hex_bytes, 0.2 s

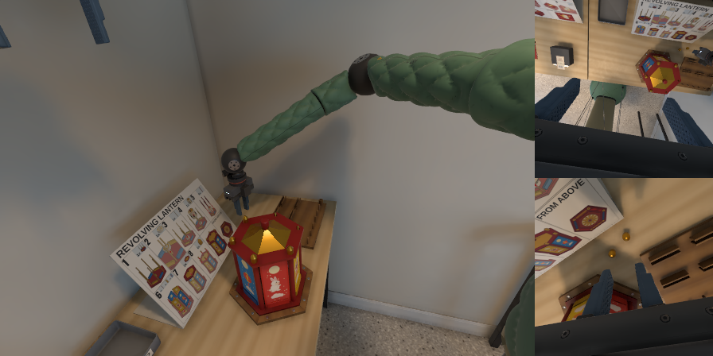R -147 552 771, 1 100 0, 61 0 79, 31. L -267 -34 360, 0 100 0, 39 0 92, 110. Base. Camera 710, -5 48 88, 100 9 0

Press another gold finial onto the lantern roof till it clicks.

869854A4780580E78DB898027FE7FF800800800000800800800
